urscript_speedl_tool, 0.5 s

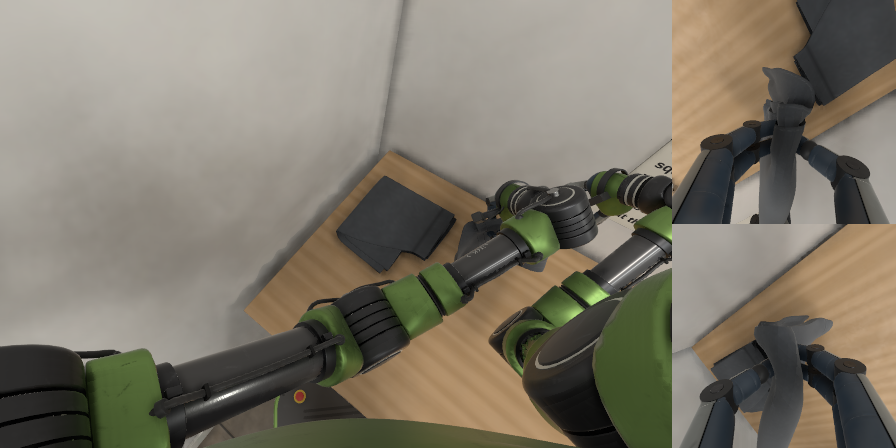R 529 626 392, -8 97 23, 42 24 -88, 5, tips 0 -9 142, 12 13 145, -12 14 146. L 352 626 353, 11 98 15, -20 -13 97, 6, tips 0 10 142, 12 -13 145, -12 -14 145. Base. Head -5 60. Camera 1705, 0 87 50, 100 0 0

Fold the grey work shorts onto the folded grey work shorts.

speedl(in_tool([-0.056, -0.090, 0.022, 0.06, 0.04, -0.45]), a=5) # right
rq_move(255) # right
set_thumb([0.000, 0.000, 0.000]) # right
set_index([0.000, 0.000, 0.000]) # right
set_middle([0.000, 0.000, 0.000]) # right
speedl(in_tool([0.064, -0.016, -0.013, 0.21, -0.23, -0.44]), a=5) # left
rq_move(255) # left
set_thumb([0.000, -0.003, -0.001]) # left
set_index([0.000, 0.000, 0.000]) # left
set_middle([0.000, 0.000, 0.000]) # left
set_base([0.000, 0.000, 0.000])
set_head([0.00, 0.00])
